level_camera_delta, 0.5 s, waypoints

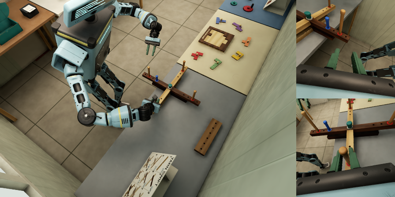R 13 1100 631, 34 57 74, 91 0 -41, 19. L -26 1097 1040, -23 55 -80, -96 0 28, 34. Base. Camera 1240, -3 86 50, 100 4 0

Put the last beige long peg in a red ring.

R494488488501501499515 L500500500500500500500 B500500500
